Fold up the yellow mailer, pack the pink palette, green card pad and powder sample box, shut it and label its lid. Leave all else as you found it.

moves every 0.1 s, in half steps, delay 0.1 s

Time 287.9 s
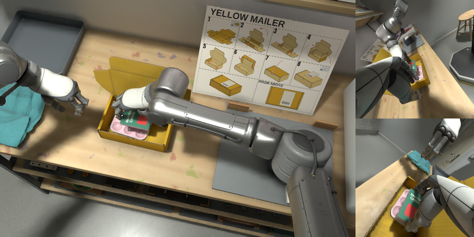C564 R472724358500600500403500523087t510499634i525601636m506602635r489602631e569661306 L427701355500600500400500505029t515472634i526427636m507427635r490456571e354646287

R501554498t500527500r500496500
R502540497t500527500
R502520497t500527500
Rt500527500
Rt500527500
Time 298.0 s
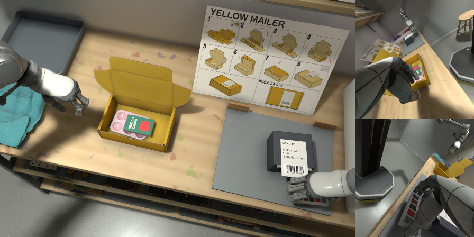C564 R597721298500600501401500510089t509489632i525593635m506593635r488595631e649628226 L427701355500600500400500505029t515472634i526427636m507427635r490456571e354647287

R457436510499502502500t498524502
R434462528t498524502e497506538
R413484542499502502500t498524502e492528564
R403492550500502500500t498523502
R400496550500504500500t498523502
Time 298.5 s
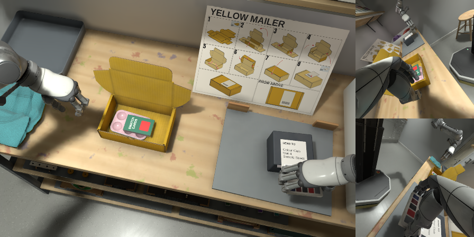C564 R581710304500600500401500512088t509489632i525593635m506594635r488595631e647630236 L427701355500600500400500505029t515472634i526427636m507427635r490456571e354647287

R398496549502504501500t497523502
R398498549t497523502r501497500
R398498549502502501500t497523502
R400498550502504501500t497523502
R400498550t497523502
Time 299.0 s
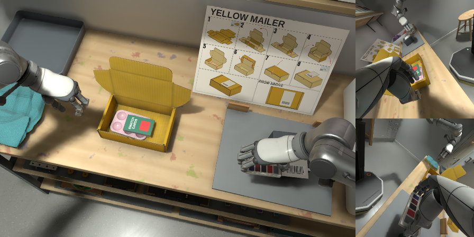C564 R555710318500600499401500514088t509489632i525593635m507594635r489595631e639642258 L427701355500600500400500505029t515472634i526427636m507427635r490456571e354647287

R400498550503504500500t497523502e444536588
R399496552t497523502r500497500e438532586
R400498550502504501500t497523502e430534583
R400498550t497523502e427532578
R400500550503502502500t497523502e424524575
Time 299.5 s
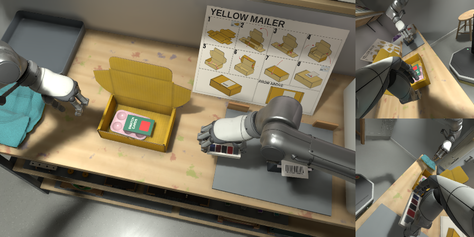C564 R529709331501600499402501517088t509489632i525593635m507594635r489595631e622651280 L427701355500600500400500505029t515472634i526427636m507427635r490456571e354647287

R400498550504504501500t497523502e419520572
R401502546t497523502
R402506544502504501500t496523502
R404512541t496523502m500486498
R405516536t496523502
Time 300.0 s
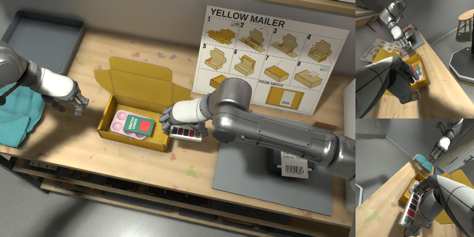C564 R502710344501600499402501520088t509489632i525593635m507593635r489595631e599656297 L427701355500600500400500505029t515472634i526427636m507427635r490456571e354647287

R405518536502502501500t496523502
R404520535502504501500t496522502
R405522534504504501500t496522502
R408520533504504501500t496522502
R436514522t496522502
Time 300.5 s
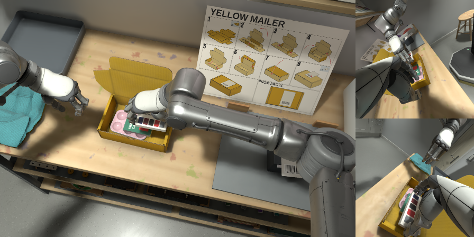C564 R477716354501600499402501522088t509489632i525593636m507593635r489595631e574659306 L427701355500600500400500505029t515472634i526427636m507427635r490456571e354647287

Rt496522502
Rt496522502
Rt496522502
Rt496522502
Rt496522502
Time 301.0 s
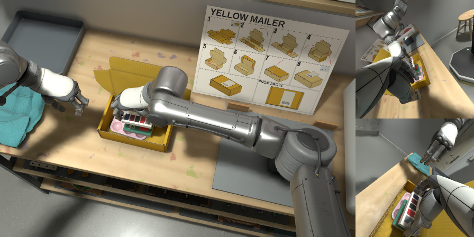C564 R471717356500600500403500523088t509489632i525593636m507593635r489595631e571660306 L427701355500600500400500505029t515472634i526427636m507427635r490456571e354647287

R497508500t496522502
R496534502t496522502
R493556502t496522502
R493558502t496522502
R494548501t496522502
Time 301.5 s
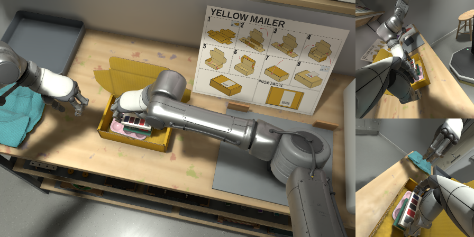C564 R470724357500600500403500523088t509489632i525593636m507593635r489595631e568664305 L427701355500600500400500505029t515472634i526427636m507427635r490456571e354647287

R498536499t496522502
R501522498t496522502
R502508497t495522502
Rt495522502
Rt495521502
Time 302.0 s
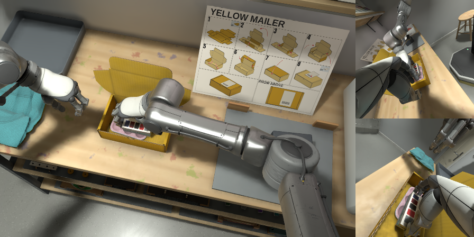C564 R469733357500600500403500523088t509489632i525593636m507593635r489595631e565668304 L427701355500600500400500505029t515472634i526427636m507427635r490456571e354647287

Rt495521502
Rt495521502
Rt495521502
Rt495521502
Rt495521502
Rt495521502
R502498497t495521502
Rt495521502
Rt496518502i499486500m500488499
Rt498507501i500494500m500495500r500499500
Rt500499500i500501500m499500500r500501500
Rm500501500
Rr500501500
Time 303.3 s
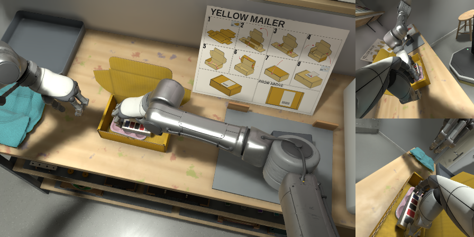C564 R469733357500600500403500523093t508486631i525595636m507595635r489596631e565668303 L427701355500600500400500505029t515472634i526427636m507427635r490456571e354647287

Rt500501501i500501500m500501500r500501500
Rt500499500i500502500m500502500r500503500
Rt500497499i500508500m500507500r500507500
Rt500496497i500513500m500513500r500513500
Rt500496496i500513499m500516499r500515499
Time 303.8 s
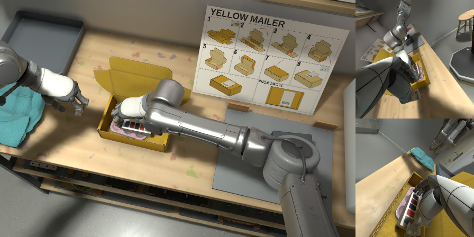C564 R469733357500600500403500523104t508483630i525604636m507603636r489604632e565668303 L427701355500600500400500505029t515472634i526427636m507427635r490456571e354647287

Rt500499498i500509498
Rt500501500
Rt500503502m499501500r500501500
Rt500503502
Rt500503502
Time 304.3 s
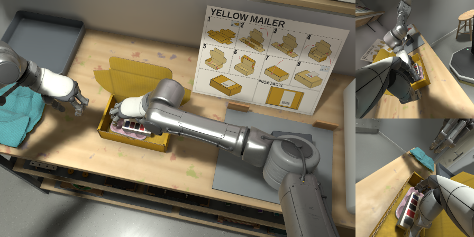C564 R469733357500600500403500523104t508484630i525613634m506614635r489614631e565668303 L427701355500600500400500505029t515472634i526427636m507427635r490456571e354647287

Rt500503502
Rt500503502
hold
hold
hold
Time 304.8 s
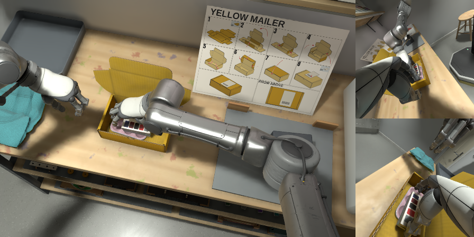C564 R469733357500600500403500523104t508487632i525613634m506614635r489614631e565668303 L427701355500600500400500505029t515472634i526427636m507427635r490456571e354647287

R502496497
hold
R502494497
R500474497t500501500
R500444497e506468515
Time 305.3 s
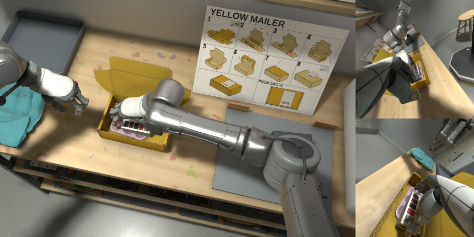C564 R469732357500600500403500523104t508488632i525613634m506614635r489614631e566668304 L427701355500600500400500505029t515472634i526427636m507427635r490456571e354647287

R502424497e511456518
R502420497
R501420498
R501424498
R501446498
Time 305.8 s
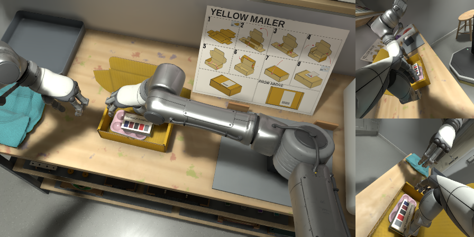C564 R469711357500600501403500523104t509489632i525613634m506614635r489614631e570657308 L427701355500600500400500505029t515472634i526427636m507427635r490456571e354647287

R501476496
hold
hold
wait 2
Ri500500501r499483501
Rt500501501m501499501r498454491
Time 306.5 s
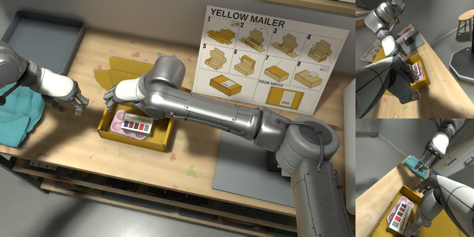C564 R469708357500600500403500523104t509489632i525613634m506614635r489613631e570655308 L427701355500600500400500505029t515472634i526427636m507427635r490456571e354647287

Ri500499501r500434461
Rr501452445
Rr502481454
Rr501498479
hold
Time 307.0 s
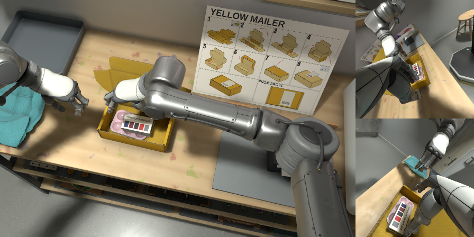C564 R469708357500600500403500523104t509490633i525613635m507613636r489544574e570655308 L427701355500600500400500505029t515472634i526427636m507427635r490456571e354647287

R502498497499502502500t500503501i500498501m500499500 Lt500498500i500502500m500501500
R520490493492510511500t501507501i500495501m500495500r500500499 Lt501496500i500504500m500504500
R541482488482522524500t501509501i500491501m500492500 Lt501492498i499505499m500503499r500500499
R559480484476532535500t502510500i500492500m500490500 Lt500499500i500502500m500500501r500501500
R564484481474536538500t501509500i501497498m500490500 Lt500501500i500501500m500500501
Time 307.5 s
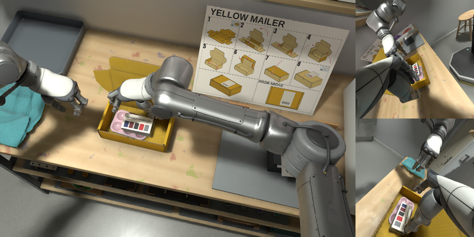C564 R474706355489599493406492533090t510499634i525602638m507606636r489543571e581661303 L427701355500600500400500505020t516466633i525431635m507430635r490456571e354647287

R566488479471536538500t501509500m500489500 Lt500493498i499505499m500504499r500500499
R561490478471534538500t501509500i500497499m500489500 Lt500501501i500499500m500502500r499500500
R561492478471534538500t502509500i500493500m500489500 Li500498500
R561492478471536538500t501509500i500490500m500490500 Lt499504501r500500501
R564492478473536540500t501509500i500490500m500490500
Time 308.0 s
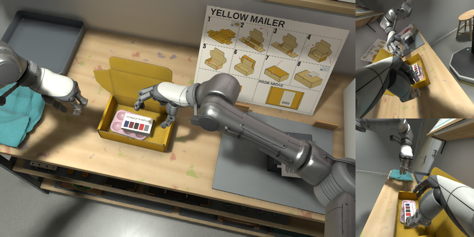C564 R488703350452585479428475565063t512513634i526595636m507589636r489543571e600675285 L427701355500600500400500505021t516468635i525431635m507431636r489457571e354647287

R562492477473536540500t501509500i500490500m500489500e551550416
R562492477470536540500t501509500i500490500m500489500
R559492482470536540500t502509500i500489500m500494500
R556490489473536540500t501505500i500489500m500495500
R552488497473536540500t501504500i500494500m500496500
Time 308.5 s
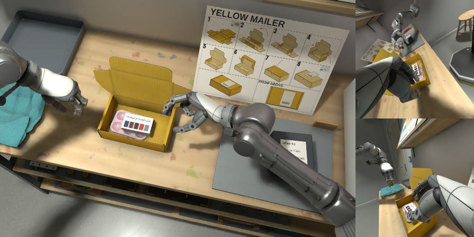C564 R501700346423560481459475588035t514526634i526579636m507574636r489543571e609686267 L427701355500600500400500505021t516468634i525430635m507431636r489457571e354647287

R549486504473534540500t501503500i500495500
R546484512473536540500t500506499i500497499m500496499 L504500498
R542482521473536540500t500501500i500498500m500500499 L519514502500506500500
R540482527473536540500m500501500 L540532507500512500500
R534480531473536540500t500499500 L553542512500516500500
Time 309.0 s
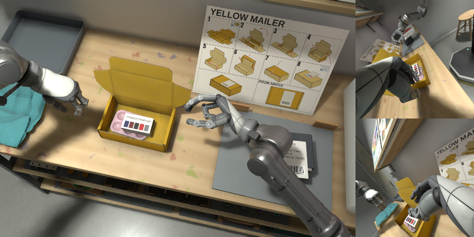C564 R514694350403524501499493600023t515531634i526571635m507570635r489543571e603702246 L429703355500600500400500508021t516468634i525430635m507431636r489457571e357651290

R530480533473536540500 L558544513500518500500
R514480545479530532500 L553544510500518500500
R494482561486520519500 L545546506502514501500
R473482580493510510500 L536548502503510500500
R460482587 L526548499
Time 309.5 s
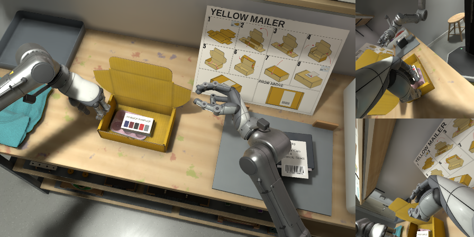C564 R518689362402501521521514597024t515531634i526571636m507571635r489543571e585712244 L441714358500600499402500521021t516468634i525430635m507431636r489457571e366660298

R466486562 L515532496
hold
R497496500
hold
L501498498
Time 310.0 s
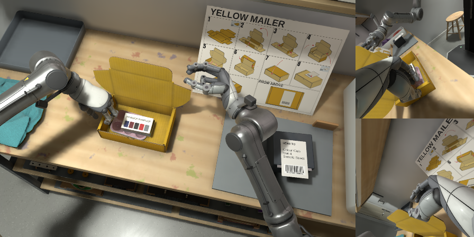C564 R512687374403500523523515596024t515531634i526571636m507571635r489543571e577710256 L445721358500600500403500523021t516468634i525430635m507431636r489457571e368665298

hold
hold
R500498500
hold
hold
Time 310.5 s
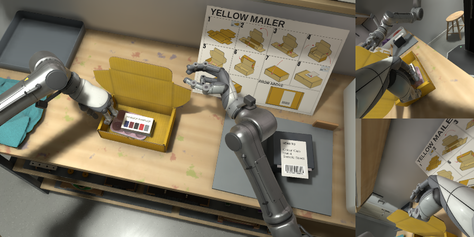C564 R512687375403500523523515596024t515531634i526571636m507571635r489543571e577710256 L444721359500600500403500523021t516468634i525430635m507431636r489457571e369665298

hold
R482500501503500500500t500502500i500496500m500497500 L502514497t500497500i500502500m500503499
R462498504t500503499i500497499m500498499e481498516 L501528496t500496499i500501500
R452498504503500500500t501511497i499494498m500494498r500500498e483496520 L501536496t501487496i499506498m500507497r500500498
R455498504504500498500t500501500i500499500m500499500r500500501 L501534496500498500500t500499500i500502500m500501500r499500500
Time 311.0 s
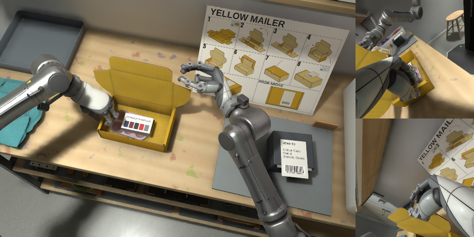C564 R507687376403500523523514596019t516533633i526567635m507568635r489543571e575710257 L444725359500600500403500523016t516465634i525432635m507434635r489457571e369666298

R455496504506500499500t500504500i500497500m500498500r500500499 L504522495t500496499i500503499m500502499r500500499
R458496503t500511497i499493498m499494498r500501497 Lt500488496i499505498m499505498r500499497
R474496501t500498501i500501500m500501500r500500501 Lt501482493i499509497m499508496r500500497
R493498500t499494502m500503501r500500502 Lt501486495i499506498m500507497r500500497
R501498498 Lt500490497i499505499m500506498r500500497
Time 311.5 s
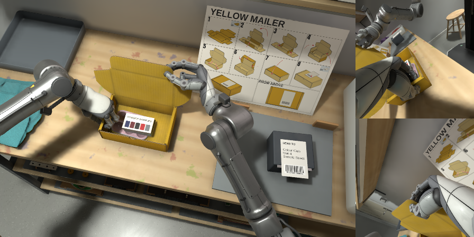C564 R497687377403500523523511597013t516537634i525565635m507566634r489543571e567710260 L445730358501600500403500523005t517458632i525437634m507437633r489456567e370669297

Lt500491497i499504499
Lt500493498m499504499r500499497
Lt499496499i500501500m500502500r500499497
R502498494 L500496497t499499500i501500500m500501500r500499497
L498496499t499501500i501499500r500499498
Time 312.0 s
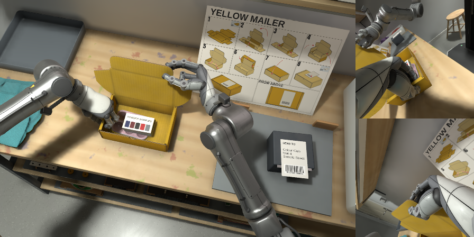C564 R497687377403500523523511597017t516534634i525567635m507567635r489544571e567710260 L445729358501600500403500523007t517459633i525436634m507436634r489455562e370669297

Lt499502501m500500499r500499500
R502496497 L501498498t499501501i500500501m500501500r500500502
Lm500500501r500501503
Lt500501500r500501503
Rt501504500i500498500m500497500 Lt500494498i499503499m500503499r500501503
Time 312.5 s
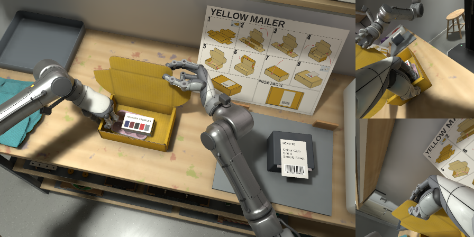C564 R497686377403500523523512597017t516534634i525567635m507567635r489544571e567711260 L444729358500600500403500523010t517462634i525436635m507436635r489455565e370668297

Rt501506500i500496500m500496500 Lt501484494i499508497m500509496r500500501
Rm500496500 Lt503475490i498513495m499513494r500499498
Rt501505500i500496500m500496500 Lt502476490m499513494
Rt501505500i500496500m500496500 Lt502477490r500499497
Ri500496500m500496500 Lt502477490r500499497
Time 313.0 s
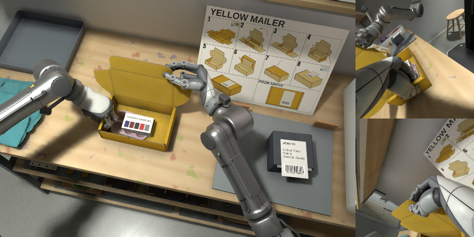C564 R497686377403500523523512597005t517541635i525562635m507562635r489544571e567711260 L444729358501600500403500523004t517458633i525438634m507438634r489455564e370669297

Rt501504500i500496500m500495500 Lt502477490
Rt500501500i499500500m500499500 Lt502477490r500499498
Rt501512495i499496498m500496497r500500498 Lt502477490
Rt503522490i498491496m499492495r500500497 Lt502477490
Rt503528487i498487495m499488493r500500497 Lt502477490
Rt503526488r500500497 Lt502477490
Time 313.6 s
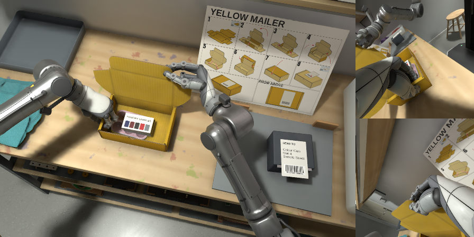C564 R497686377403500523523511597000t518545634i525559635m507559635r489544569e567711260 L444729358501600500403500523004t517458633i525438634m507438634r489453560e370669297

Rt503525488r500500497 Lt502477490
Rt503525488m499488494r500500497 Lt502477490
Rt502525488r500501497 Lt502477490
Rt502525488i497488494r500501497 Lt501477490
R501496496512496497500t502525488r500501497 Lt501477490
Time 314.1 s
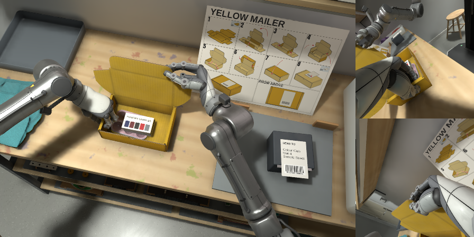C564 R497686377403500523523512597000t518545634i526559635m507559635r489544564e567711260 L444729358501600500403500523004t517458633i525438634m507438634r489453560e370669297

R499496492532492491500t502525488r500501497 Lt501477490
R498498489548488486500t502525488 L501496498t501477490
R500500487554488485500t502525488r500501498 Lt501477490
R502500487551488486500t502525489i497486495 Lt501477490
R502500487551488486500t502525489m499490495 Lt501477490
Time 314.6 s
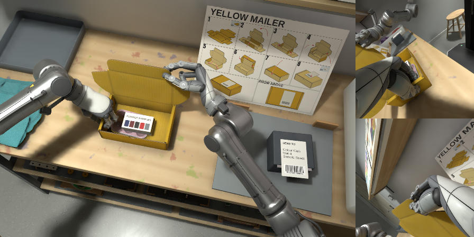C564 R496686375401503516515477596000t518545634i526560635m507557634r489546560e587700268 L444729358500600500403500522004t517458633i525438634m507438634r489453560e370668297

R502502487550488483500t502525488i496485494m499491495 Lt501477490
R502504487551488478500t503526488 Lt501477490
R501506486550486477500t503526488m499493496 Lt501477490
R501508486551486476500t503526488i497483493 Lt501477490
R501510486551488476500t502526488 Lt501477490
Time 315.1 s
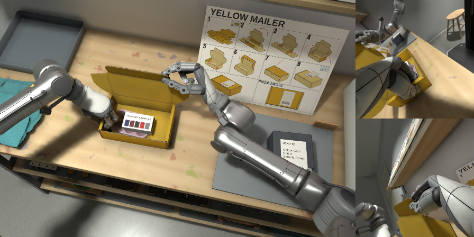C564 R495687372401511510501440580000t518545634i525562636m507556634r489546560e598683280 L444729358501600500403500522004t517458633i525438635m507438634r489453560e370668297

R501512486549488474500t502526488 Lt501477490
R501512486549490474500t502525488 Lt501477490
R500514487550492473500t502525488 Lt501477490
R500514487550494473500t502526488 Lt501477490
R500514487549496472500t502526488 Lt501477490
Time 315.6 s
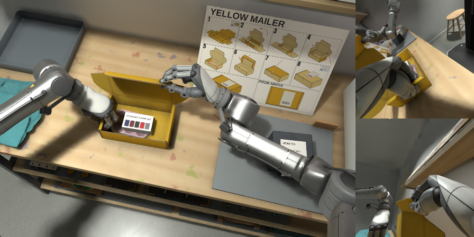C564 R495689369405529511478412541000t518545634i524561635m507557634r489546560e597674288 L444729358501600500403500522004t517458633i525438635m507438634r489453560e370668297

R500514487549496472500t502526488 Lt501477490
R500514487549496472500t502527487 Lt501477490
R500516490551498476500t502527487i498485493 Lt501477490
R502516491553498480500t502527487 Lt501477490
R502518491553500482500t502528487i498485494 Lt500477490
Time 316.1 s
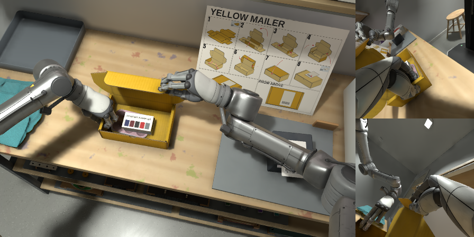C564 R494693367412540526459409500000t517543634i524560635m507558634r489546560e597673289 L444729358501600500403500522004t517458633i525438635m507438634r489453560e370668297

R502518494553500482500t502528487 Lt500477490
R502518494553500482500t502528487m499492497 Lt500477490
R502518494553500482500t502528487 Lt500477490
R502514494542500487500t502528487 Lt500477490
R502508497522500491500t502528487m499493497 Lt500477490
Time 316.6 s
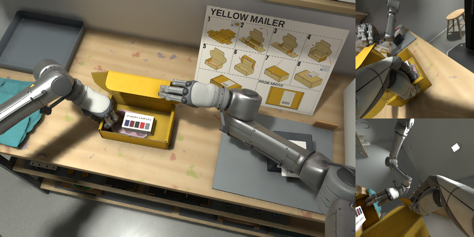C564 R494697366416534542450422463000t517543634i524561635m506557634r489546560e596675288 L444729359501600500403500522004t517458633i525438635m507438635r489453560e370668297

R501502498t502528487 Lt500477490
Rt502528487 Lt500477490
R501498498501502496500t502528487 Lt500477490
Rt502528487 Lt500477490
Rt502528487 Lt500477490
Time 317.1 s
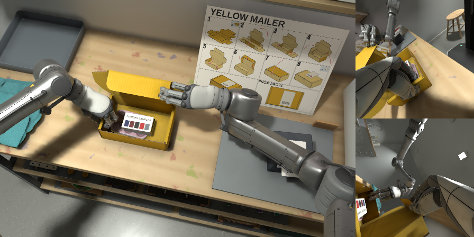C564 R494698367417532545448427455000t517543634i524560635m506557634r489546560e595675289 L444729358501600500403500523004t517458633i525438634m507438635r489453560e370668297

R502496497490502500500t500515495i499492498m500497499 Lt500477490
R501490498469502504500t500499500i500499500m500499500 Lt500477490
R501484498454502508500i500501500m500501500 Lt500477490
R501484498448500509500 Lt500477490
R501484498449500512500t500501499i500501500m500502500 Lt500477490
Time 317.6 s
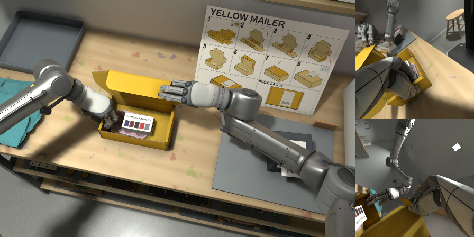C564 R495696366415538537451417474003t517540635i524562635m506558634r489546560e597673289 L444729358501600500403500523004t517458633i525438635m507438635r489453560e370668297

R502486501449500514500t500500499i500501500m500502500 Lt500477490
R502486501450502517500t499495499i500505499m500505500r500500501e500494503 Lt500477490
R502488501450502520500t498490500i500510500m500510501r500498505 Lt500477490
R503490502453504522500t498488500i501514499m501512501r500499506 Lt500477490
R505490504453504522500t498489500i501516499m501513501r500499506 Lt500477490
